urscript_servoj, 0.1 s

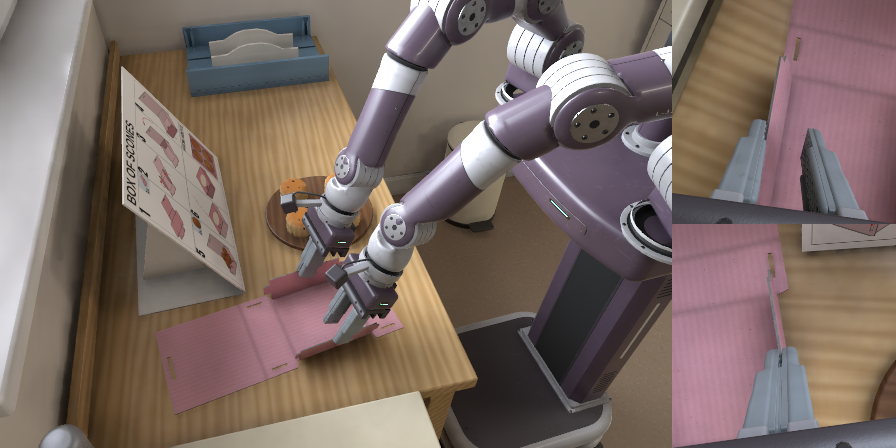R joints -18 38 38 78 97 -5 93, 547 -49 55, 43 6 -90, 13 -99 0, 1. L joints -16 14 80 51 129 -13 73, 529 91 62, 47 4 -88, 13 -99 2, 31. Torso joints 699. Base. Camera 683 579 803, -21 -68 -70, -96 28 1
servoj([-0.3167, 0.6568, 0.6598, 1.3695, 1.6954, -0.0817, 1.6185]) # right
rq_move(253) # right
servoj([-0.2880, 0.2473, 1.3894, 0.8951, 2.2445, -0.2291, 1.2694]) # left
rq_move(172) # left
set_torso([0.699])
set_base([0.000, 0.000, 0.0000])

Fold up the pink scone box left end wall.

servoj([-0.3155, 0.6602, 0.6567, 1.3696, 1.6977, -0.0766, 1.6189]) # right
rq_move(255) # right
servoj([-0.2993, 0.2611, 1.3773, 0.8991, 2.2636, -0.1904, 1.2740]) # left
rq_move(189) # left
set_base([0.000, 0.000, 0.0001])
